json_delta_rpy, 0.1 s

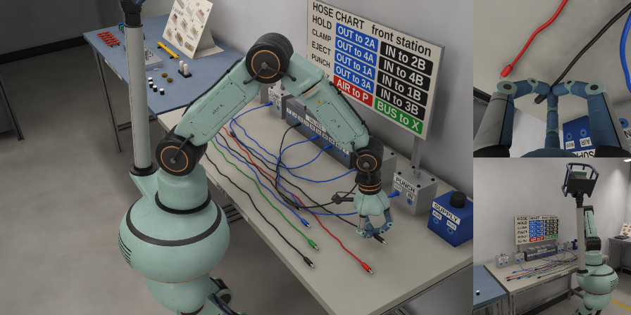R 358 -382 44, 6 -13 -99, 96 27 2, 2, tips 0 -12 133, 8 5 132, -4 3 133. Base. Camera -401 -1117 1004, 37 74 -56, 88 -48 -7

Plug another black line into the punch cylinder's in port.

{"arm": {"position": {"x": 3.4, "y": -21.7, "z": 2.1}, "rotation": {"roll": -0.1, "pitch": 0.0, "yaw": 3.0}, "grip": 0.00, "thumb": {"thumb_x": 0.0, "thumb_y": 4.1, "thumb_z": -3.0}, "index": {"index_x": -5.0, "index_y": -3.0, "index_z": -5.0}, "middle": {"middle_x": 4.0, "middle_y": -2.9, "middle_z": -5.0}}}
